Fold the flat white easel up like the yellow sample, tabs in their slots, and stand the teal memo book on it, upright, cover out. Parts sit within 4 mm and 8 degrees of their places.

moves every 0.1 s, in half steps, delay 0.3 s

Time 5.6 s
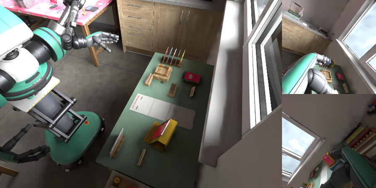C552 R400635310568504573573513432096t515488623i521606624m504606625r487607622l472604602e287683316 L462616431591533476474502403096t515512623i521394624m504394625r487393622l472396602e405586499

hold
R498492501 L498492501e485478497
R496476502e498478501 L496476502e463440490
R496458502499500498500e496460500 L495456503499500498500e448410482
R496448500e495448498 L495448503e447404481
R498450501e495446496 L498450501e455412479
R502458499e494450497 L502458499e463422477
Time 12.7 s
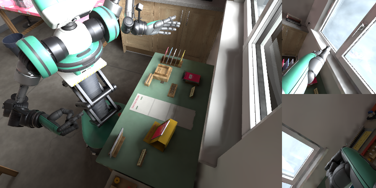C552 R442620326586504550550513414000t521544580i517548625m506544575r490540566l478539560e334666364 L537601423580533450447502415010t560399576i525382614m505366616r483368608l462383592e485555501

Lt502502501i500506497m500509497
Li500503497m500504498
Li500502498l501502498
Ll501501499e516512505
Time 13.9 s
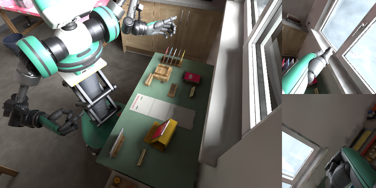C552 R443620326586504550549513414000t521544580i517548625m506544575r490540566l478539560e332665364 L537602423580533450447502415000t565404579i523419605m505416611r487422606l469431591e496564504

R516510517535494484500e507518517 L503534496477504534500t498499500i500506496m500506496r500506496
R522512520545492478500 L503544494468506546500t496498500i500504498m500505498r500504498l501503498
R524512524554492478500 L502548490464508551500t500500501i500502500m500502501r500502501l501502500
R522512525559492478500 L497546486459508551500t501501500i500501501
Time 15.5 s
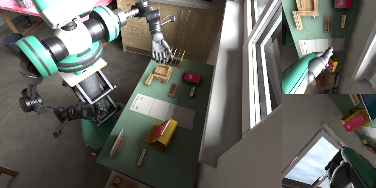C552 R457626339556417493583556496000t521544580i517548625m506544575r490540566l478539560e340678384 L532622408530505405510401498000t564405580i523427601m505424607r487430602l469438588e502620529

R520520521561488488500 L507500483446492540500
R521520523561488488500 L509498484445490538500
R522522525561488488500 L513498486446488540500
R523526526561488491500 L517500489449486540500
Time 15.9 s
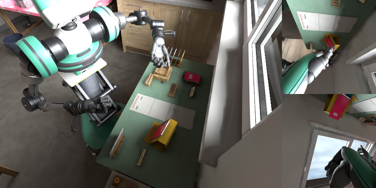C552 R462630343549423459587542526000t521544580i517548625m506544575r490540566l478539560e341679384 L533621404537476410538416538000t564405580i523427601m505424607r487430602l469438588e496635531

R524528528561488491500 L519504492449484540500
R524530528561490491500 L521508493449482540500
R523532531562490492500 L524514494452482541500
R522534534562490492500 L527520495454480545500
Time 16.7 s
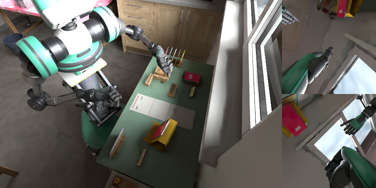C552 R471644353550474417584490554000t521544580i517548625m506544575r490540566l478539560e347682389 L544625402577458452550493586000t564405580i523427601m505424607r487430602l469438588e488657524

R523546544563490496500 L523552492466476552500
R523548547563492499500 L519562488468476555500
R523552551564492500500e515500533 L514568484472478558500
R522554554564492500500e511500508 L508576480476478558500
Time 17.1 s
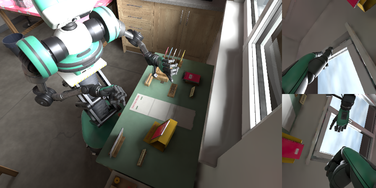C552 R478657363556516419579459546000t521544580i517548625m506544575r490540566l478539560e353685400 L551637402597485480524538589000t564405580i523427601m505424607r487430602l469438588e486667513

R521556557563492503500e509502486 L501580477479480559500
R517560559564494505500e508504476 L496588471483482561500
R518562560562494506500e509504470 L489588467486484564500
R516562560557494506500e511504465 L481588465490488562500
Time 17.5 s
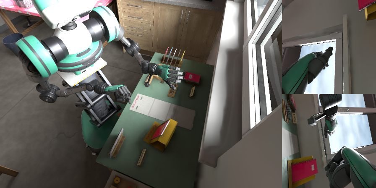C552 R482670376560551438577442526000t521544580i517548625m506544575r490540566l478539560e355685404 L553656399596526496487558581000t564405580i523427601m505424607r487430602l469438588e480677499

R514560556554494508500e508502477 L474582464492490558500
R511554551548496509500e510500488 L473572467496494552500
R508544545540496508500e509500486 L475560470498496544500
R505542540531496508500e506502490 L476552476499498537500
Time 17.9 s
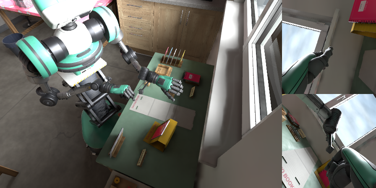C552 R486685390558575469579439502000t521544580i517548625m506544575r490540566l478539560e357686398 L549677392575567502453551572000t564405580i523427601m505424607r487430602l469438588e475682485

R505534531526498507500e504502500 L480538479499500528500
R504516516 L489520488499500516500
R500504504
R498500501
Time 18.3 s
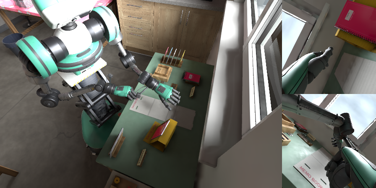C552 R487694400554584490583445488000t521544580i517548625m506544575r490540566l478539560e359686397 L543689386553585502439536571000t564405580i523427601m505424607r487430602l469438588e472683477

R500498500500500500500
R500498500
hold
hold
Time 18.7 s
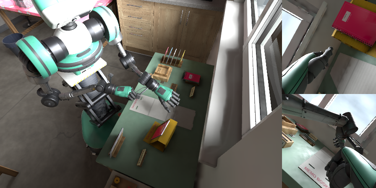C552 R487695400554584492583446487000t521544580i517548625m506544575r490540566l478539560e359686398 L542690386551586502438535571000t564405580i523427601m505424607r487430602l469438588e472683476

L501498502
hold
hold
Lt501501500
Lt504503494
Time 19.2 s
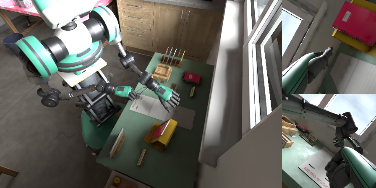C552 R487695400554584492583446487000t521544580i517548625m506544575r490540566l478539560e359686398 L542690386551586502438535571000t564405580i523427601m505424607r487430602l469438588e472683476

hold
Lt503503494
Lt502505496
Lt498504496
Lt495502497
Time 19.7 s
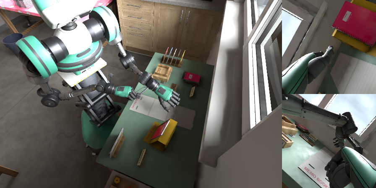C552 R487695400554584492583446487000t521544580i517548625m506544575r490540566l478539560e359686398 L542690386551586502438535571000t567407574i523427601m505424607r487430602l469438588e472683476

Lt492500497
Lt490499498
Lt492499498
hold
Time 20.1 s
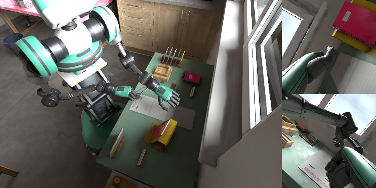C552 R487695400554584492583446487000t521544580i517548625m506544575r490540566l478539560e359686398 L542690386551586502438535571000t563410570i523427601m505424607r487430602l469438588e472683476

L500500500
hold
hold
hold
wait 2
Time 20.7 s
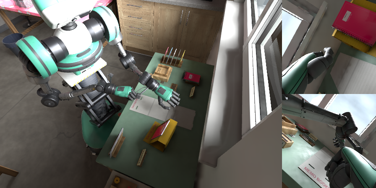C552 R487695400554584492583446487000t521544580i517548625m506544575r490540566l478539560e359686398 L542690386551586502438535571000t555409568i523427601m505424607r487430602l469438588e472683476

hold
R497520504500498500500 L531508490504498503500
R496540505 L564516480506496506500
R496544502 L585522473507494510500
R498538501 L593524471509494509500
R498530501 L593528471510494511500e562454447
R500522500 L588530474508492511500e567446451
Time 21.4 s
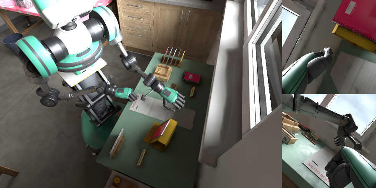C552 R487701401554584492583446488000t521544580i517548625m506544575r490540566l478539560e357686398 L554693383547588507435529570000t555409568i523427601m505424607r487430602l469438588e479680469

R501512502 L579532479508492511500e552446448
L564538480508494511500e540446447
L544542481511494512500e533446455
L530542489510494511500e523456458
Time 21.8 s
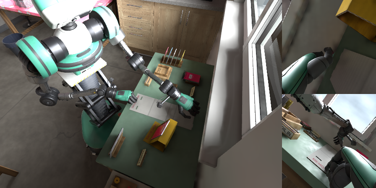C552 R486705401555583492583445488000t521544580i517548625m506544575r490540566l478539560e356686400 L572700378538591516429518568000t555409568i523427601m505424607r487430602l469438588e491669457

L515536494506496506500
L504528498
L501516502
Ri500498499
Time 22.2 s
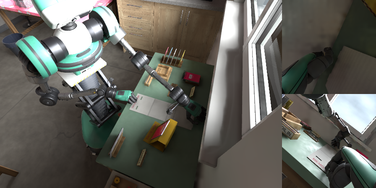C552 R486705401555583492583445488000t521544580i517549625m506544575r490540566l478539560e356686400 L579709375530592524425508566000t555409568i523427601m505424607r487430602l469438588e496660448

hold
hold
hold
Ri501496499 L492502502
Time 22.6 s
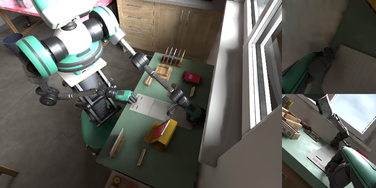C552 R486705401555583492582445488000t521544580i517549625m506544575r490540566l478539560e356686400 L579711375531592524425508566000t555409568i523427601m505424607r487430602l469438588e496660448

L483504502
L481504503
Ri500497499 L486504503
L488504504
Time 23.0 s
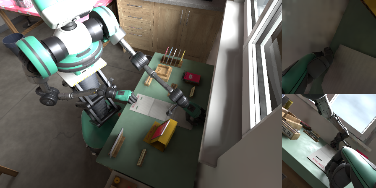C552 R486705401555583492582445488000t521544580i517548625m506544575r490540566l478539560e356686400 L577711376531592523425508566000t555409568i523427601m505424607r487430602l469438588e495662449

L491502505
L492498502
L494494501
L494486501
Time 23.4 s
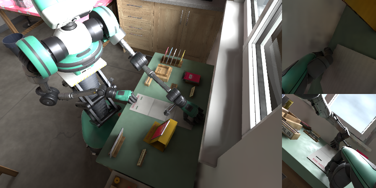C552 R487705401555583492582445488000t521544580i517548624m506544575r490540566l478539560e356686400 L575711376531592523425509566000t555409568i523424602m505424607r487430602l469438588e494664451

L496478500
L494476501
Ri500501500 L492476502
L490474503
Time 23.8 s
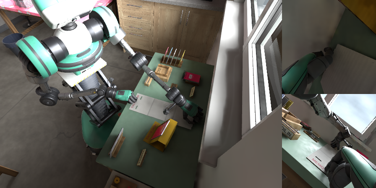C552 R487705401555583492582445488000t521544580i518546624m506544575r490540566l478539560e356686400 L574708377531592524425508565000t555409568i523424602m505424607r487430602l469438588e494664452

L492474502
Ri499504501 L507484496
Ri499505502 L523500488498502501500
Ri499505502 L529516487492502506500
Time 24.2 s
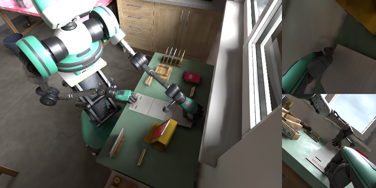C552 R486705402555583492583445488000t521543580i518544623m506544575r490540566l478539560e356686400 L572702377531592524425508565000t555409568i523424603m505424607r487430602l469438588e494665453

Ri499503501 L526528489488500511500
Ri499503501 L515532494490500507500
L504528498495500503500
Ri500499500 L499516498
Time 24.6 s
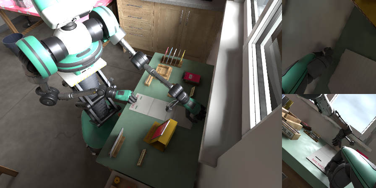C552 R486705401555583492583445488000t521544580i517549625m506544575r490540566l478539560e356686400 L577705375526595519425508565000t555409568i523427601m505424607r487430602l469438588e496661450

Ri500498499 L499506498
Ri500497499
Ri500498499
Ri500499500 L501502502502500499500
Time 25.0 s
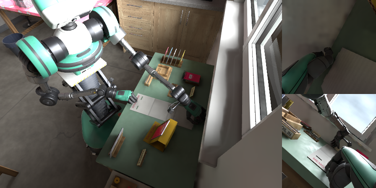C552 R487705401555583492583445488000t521544580i517551625m506544575r490540566l478539560e356686400 L577709375525595517425508565000t555409568i523427601m505424607r487430602l469438588e496661449

R500510500i500499500 L496508502508500494500
Ri500498500 L493512504512500489500
Ri501496499 L488512504511500492500
Ri501495498 L488508504506500494500
L488506507504500498500
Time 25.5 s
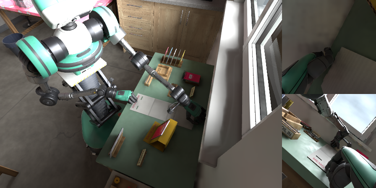C552 R487706401555583492583445488000t521544580i517551626m506544575r490540566l478539560e356686400 L577710375528594521425508566000t555409568i523427601m505424607r487430602l469438588e495662449

R500512500i501495498 L489506508
Ri501493498 L488506507
L489506506
Ri501493498
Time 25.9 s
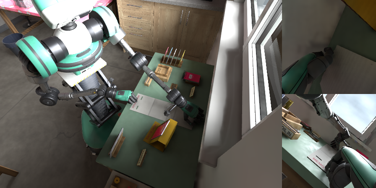C552 R487705401555583492582445488000t521544580i517551625m506544575r490540566l478539560e356686400 L575711376532592524425509566000t555409568i523424602m505424607r487430602l469438588e494664451

hold
hold
R501514497
Ri500498499 L496506502
